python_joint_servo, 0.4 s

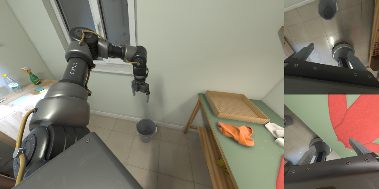R joints 125 46 -128 106 -73 19 -35, 499 -381 1022, 0 0 -100, -1 -100 0, 110. L joints 127 47 -133 105 -71 20 -38, 502 399 1021, 0 0 -100, 0 -100 0, 110. Torso joints 729. Base. Head 40 37. Camera 118 58 1439, 61 51 -61, 65 -76 0
right.servo_j([2.184, 0.811, -2.239, 1.858, -1.269, 0.338, -0.607])
right.gripper.move(0.110)
left.servo_j([2.222, 0.817, -2.315, 1.834, -1.231, 0.350, -0.662])
left.gripper.move(0.110)
torso.move(0.729)
base.move(0.000, 0.000, 0.000)
head.move(0.702, 0.650)

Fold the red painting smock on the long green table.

right.servo_j([2.184, 0.813, -2.239, 1.858, -1.269, 0.338, -0.608])
left.servo_j([2.222, 0.815, -2.314, 1.834, -1.231, 0.350, -0.659])
base.move(0.055, -0.007, -0.259)
head.move(0.700, 0.650)
